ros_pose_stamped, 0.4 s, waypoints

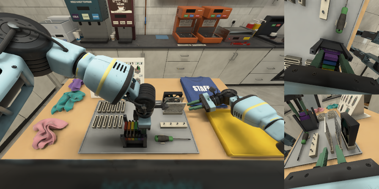R 496 -303 83, 1 89 -45, 100 -1 1, 25. L 339 -7 135, -1 1 -100, -100 0 1, 50. Base. Head 0 46. Camera 115 0 588, 69 0 -72, 0 -100 0
right_pose: {position: {x: 0.4963, y: -0.3032, z: 0.0831}, orientation: {x: -0.603, y: -0.600, z: -0.376, w: 0.368}}
right_gripper: {position: 0.0254}
left_pose: {position: {x: 0.3386, y: -0.0075, z: 0.1351}, orientation: {x: -0.708, y: 0.706, z: 0.006, w: 0.003}}
left_gripper: {position: 0.0499}
base: {forward: 0.0000, left: 0.0000, turn_left: 0.000}
head: {pan: 0.002, tilt: 0.803}

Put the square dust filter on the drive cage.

right_pose: {position: {x: 0.4962, y: -0.3033, z: 0.0833}, orientation: {x: -0.603, y: -0.600, z: -0.376, w: 0.368}}
left_pose: {position: {x: 0.3389, y: 0.0111, z: 0.1823}, orientation: {x: -0.708, y: 0.706, z: 0.006, w: 0.002}}
head: {pan: 0.004, tilt: 0.803}
